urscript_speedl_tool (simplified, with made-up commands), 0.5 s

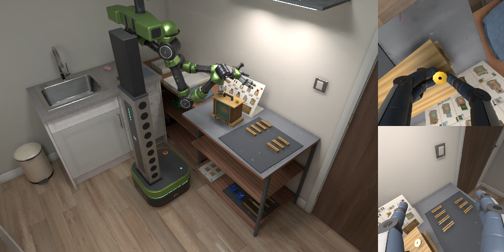R 366 880 1555, 86 50 4, 4 0 -100, 126, tips 0 -75 146, 12 74 147, -12 74 147. L 202 1118 1805, 0 100 0, -5 0 100, 16, tips 0 17 145, 12 -16 146, -12 -16 146. Base. Camera 1331, -2 63 78, 100 4 0

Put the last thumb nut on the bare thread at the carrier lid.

right: speedl(in_tool([0.000, 0.000, 0.000, 0.00, 0.00, 0.00]), a=5)
right: rq_move(0)
right: set_thumb([0.000, 0.000, 0.000])
right: set_index([0.000, 0.000, 0.000])
right: set_middle([0.000, 0.000, 0.000])
left: speedl(in_tool([0.001, -0.001, 0.001, 0.00, -0.01, 1.54]), a=5)
left: rq_move(253)
left: set_thumb([0.000, 0.000, 0.000])
left: set_index([0.000, 0.000, 0.000])
left: set_middle([0.000, 0.000, 0.000])
set_base([0.000, 0.000, 0.000])
